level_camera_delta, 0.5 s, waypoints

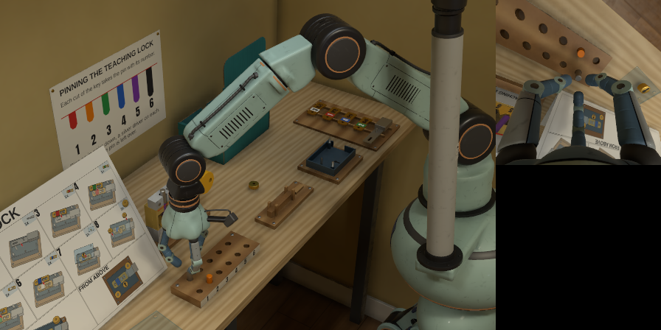R -122 1031 1135, 0 100 0, -56 0 -83, 26, tips 0 -20 147, 18 11 147, -18 11 147. Base. Camera 1101, 0 57 82, 100 0 0

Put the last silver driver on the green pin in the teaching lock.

R501528500500500500474t500514494i483490492m518490492 B500500500
